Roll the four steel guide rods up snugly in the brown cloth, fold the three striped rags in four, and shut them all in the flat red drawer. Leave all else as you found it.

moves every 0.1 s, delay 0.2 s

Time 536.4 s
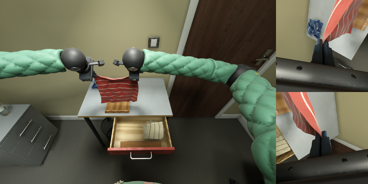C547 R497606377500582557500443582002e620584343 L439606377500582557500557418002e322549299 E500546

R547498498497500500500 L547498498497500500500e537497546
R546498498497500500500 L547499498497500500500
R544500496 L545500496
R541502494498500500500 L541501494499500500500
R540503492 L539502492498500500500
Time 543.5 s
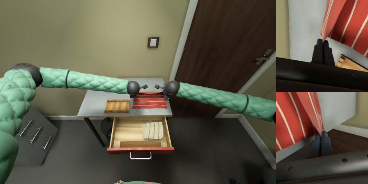C547 R549665398500577564501436577002e658604301 L489665398500577564500564423002e371582342 E500546

R499506484506500499500 L499506484506500500500
R499503490 L499503489
L499501495
R499499499
hold
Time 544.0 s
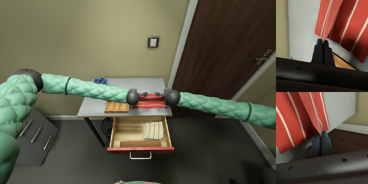C547 R549668392501572569500431572002e659608297 L489669392500572569500569428002e371587341 E500546

hold
hold
R500498498 L500498499
hold
R500499499
hold
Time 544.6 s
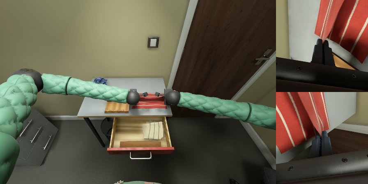C547 R549669392501572569500431572002e659607297 L489669392500572569499569428002e371587341 E500546

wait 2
R499501492502500500500 L499502492502500500500
R498505486504500501500 L498506486503500500500
R497507483505500501500 L497508483504500500500
R497506484504500500500 L497507484504499500500e501509498
R498507485504500499500 L498507485504499500500
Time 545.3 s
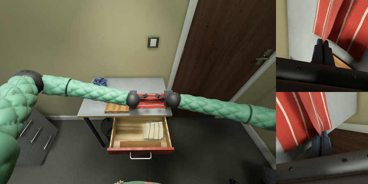C547 R549670388500570572501428570002e660610293 L489671389500570571499571430002e370590340 E500546

R498507487504500500500 L499507487504500500500
R498507487504500500500 L498507488504500500500
R498505488503500500500e499504498 L498506488504500500500
R499505489502500500500 L499505489
R499504492 L499504491
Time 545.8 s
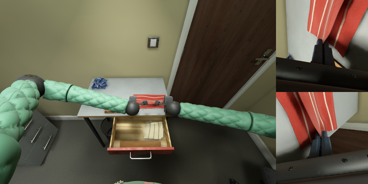C547 R548675381500565576501424565002e661613290 L488675382500565576500576435002e370595339 E500546

R499504492 L499504492
R499503492 L499504492
L500501494
hold
L499499499
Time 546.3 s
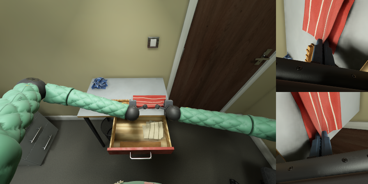C547 R548678377500564577501423564002e661614288 L488678378500564577500577436002e371597338 E500546

hold
hold
hold
R500498499500500500510 L499498499500500499510
R500497499500500499507 L499497500500500499507
L499497500
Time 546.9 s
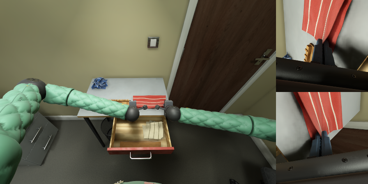C547 R548678377500564577501423564002e662614288 L488678378500564577500577436002e370598338 E500546

R499497499500500500503 L500497500
R499497500 L500497500500500500504
R499497500 L499497499500500500507
R499497497 L499497497
R499496494 L499496494e502498502
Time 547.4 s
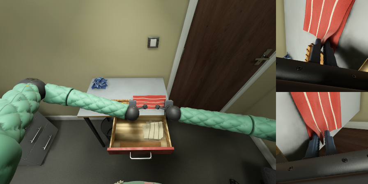C547 R548677378500564577500423564014e662614288 L488677378501564577500577436008e370597338 E500546

R500495491 L499496491e502498502
R500495488500500499503 L499495488
R499495487 L499494487
R499494487 L499494487500500500503
R499490484498500500500 L500490485498500500500
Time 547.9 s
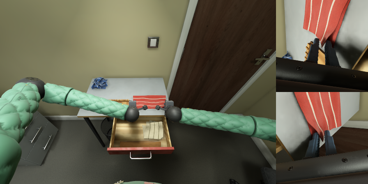C547 R548675374500564577500423564017e663613287 L488675374501564577500577436015e370596338 E500546

R499486483497500500500 L500486483497500500500
R499489488 L499489488498500500500
R499496495499500500500 L499496495499500500500
L499499499
hold
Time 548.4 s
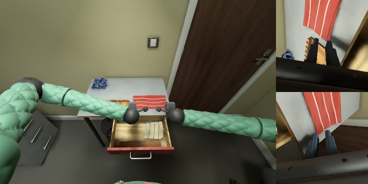C547 R548671367500566575500425566017e665612285 L488671368501567575500575433018e369596338 E500546

hold
hold
R497496505496495496504 L501496500497495496503
R494493511493490492506 L503495501493489492504e503504500
R493492515491487491500 L504494502491487490500
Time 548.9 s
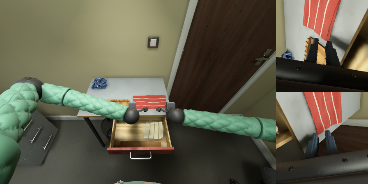C547 R548671367500567574499426567017e664611286 L488671368500567574501574433018e369596337 E500546

R493493514491487491500 L504494501492488491500
R493492514491488491500 L504494500492488491500
R493492513491487491504e490483526 L505494501492487490504
R494492513491487491500 L505494501492487490500
R494492514491488491500 L505494501492488491500
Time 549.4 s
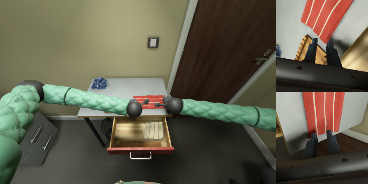C547 R545668375497579562471440575027e662602297 L491668369497578562529560426026e370600336 E500546

R494492513491488491500 L505494501492488491500
R494492513491487490504 L505494500492488491504e503506499
R495492514490487490500 L505493500492488490500
R493492513490487491500 L505493501492488490500
R491495511491487494500 L506497501492487493500
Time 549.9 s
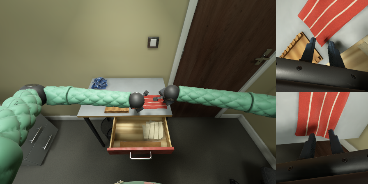C547 R543665383498588547444460573031e656594309 L494666369498587549555542428030e370604334 E500546

R489498510491487496503 L509499502493487495504
R488500510491487498500 L511499502494487496500
R487499511491487498500 L510500502493487496500
R487499510491487498500 L510500502493487495500
R487499509491486498503 L509500502493487495503e514508503
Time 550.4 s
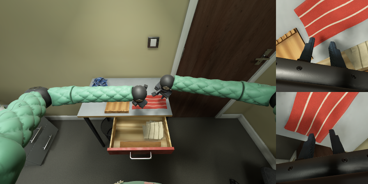C547 R538664389497595530425478562034e650590318 L499665371498593536575525439034e376610335 E500546

R487499509491486498500 L509499501494487496500e514508503
R488500509491487497500 L510499502494487496500
R488499509491487497500 L510500501493487496500
R488498510491486498504 L510499502493487496503
R488499509491487498500 L510499502494488496500
